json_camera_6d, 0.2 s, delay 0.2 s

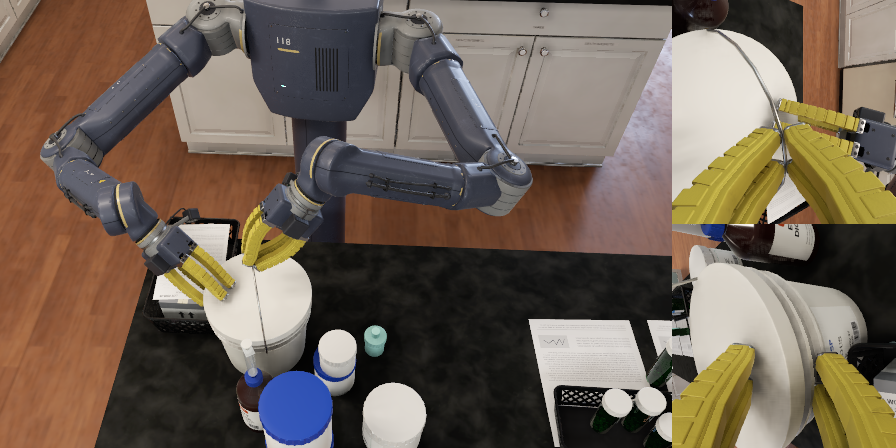R -226 133 1218, 65 68 34, -63 25 73, 47. L -152 64 1142, -61 67 42, -77 -37 -53, 0. Camera 1188, 0 -64 -77
{"right": {"position": [-0.226, 0.133, 1.218], "rotation": [-0.413, 0.692, -0.592, -0.634, 0.248, 0.733], "gripper": 0.047}, "left": {"position": [-0.152, 0.064, 1.142], "rotation": [0.194, 0.646, -0.739, -0.766, -0.371, -0.525], "gripper": 0.000}}

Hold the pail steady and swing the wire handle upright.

{"right": {"position": [-0.225, 0.137, 1.223], "rotation": [-0.413, 0.701, -0.582, -0.652, 0.218, 0.726], "gripper": 0.041}, "left": {"position": [-0.152, 0.065, 1.142], "rotation": [0.200, 0.647, -0.736, -0.764, -0.366, -0.530], "gripper": 0.040}}
